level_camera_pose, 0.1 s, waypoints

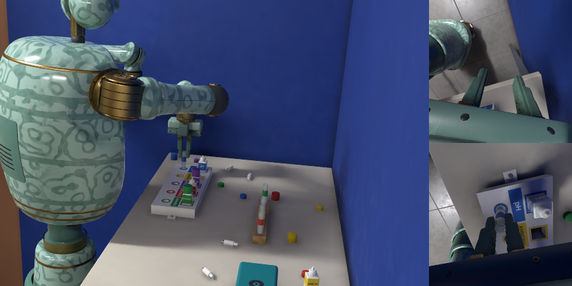R -70 649 1847, -1 100 0, 99 1 -14, 15. L -269 556 2001, 0 100 1, 64 0 77, 40. Base. Camera 731, 2 31 95, 100 -5 0
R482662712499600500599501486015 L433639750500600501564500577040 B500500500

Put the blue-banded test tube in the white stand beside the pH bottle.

R482664712499600499599501487000 B500499500
